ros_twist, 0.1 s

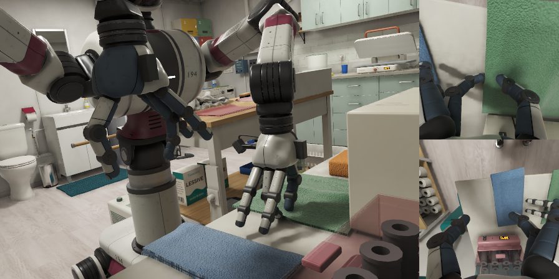R 550 -310 1001, 0 0 -100, 0 100 0, 72, tips 0 -46 145, 23 103 129, 0 44 147, -23 103 129. L 595 -62 840, 1 -1 -100, -7 100 -2, 20, tips 0 22 145, 23 -98 133, 0 -16 146, -23 -96 135. Camera 936 -528 1103, -73 65 -20, 68 72 -12

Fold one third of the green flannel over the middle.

right_twist: {linear: {x: -0.001, y: -0.002, z: 0.000}, angular: {x: 0.00, y: 0.00, z: 0.00}}
right_gripper: {position: 0.072}
right_thumb: {thumb_x: 0.000, thumb_y: 0.000, thumb_z: 0.000}
right_index: {index_x: 0.000, index_y: 0.000, index_z: 0.000}
right_middle: {middle_x: 0.000, middle_y: 0.000, middle_z: 0.000}
right_ring: {ring_x: 0.000, ring_y: 0.000, ring_z: 0.000}
left_twist: {linear: {x: 0.000, y: 0.007, z: 0.009}, angular: {x: -0.71, y: -0.04, z: -0.08}}
left_gripper: {position: 0.017}
left_thumb: {thumb_x: 0.000, thumb_y: 0.000, thumb_z: 0.000}
left_index: {index_x: 0.000, index_y: 0.019, index_z: 0.021}
left_middle: {middle_x: 0.000, middle_y: 0.000, middle_z: 0.000}
left_ring: {ring_x: 0.000, ring_y: 0.007, ring_z: 0.014}
